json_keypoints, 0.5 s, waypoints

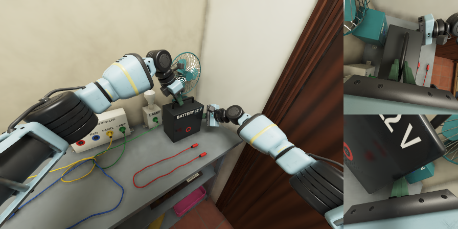R 785 -71 919, 52 74 -43, 64 0 77, 0. L 707 31 1044, 28 -36 -89, -79 -61 0, 12. Base. Camera 220 7 1292, 83 10 -55, 12 -99 0
{"right": {"points": [722.9, -159.5, 971.0, 778.7, -71.0, 911.4, 791.5, -71.0, 926.8]}, "left": {"points": [673.6, 74.8, 1150.8, 694.9, 21.6, 1044.1, 720.0, 41.1, 1044.1]}, "base": [0.0, 0.0, 0.000]}

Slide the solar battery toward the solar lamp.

{"right": {"points": [702.8, -124.0, 968.9, 752.7, -32.1, 909.4, 765.8, -31.5, 924.5]}, "left": {"points": [657.5, 94.1, 1166.2, 685.4, 43.4, 1060.6, 701.2, 55.6, 1060.8]}, "base": [-0.4, 0.5, 0.001]}
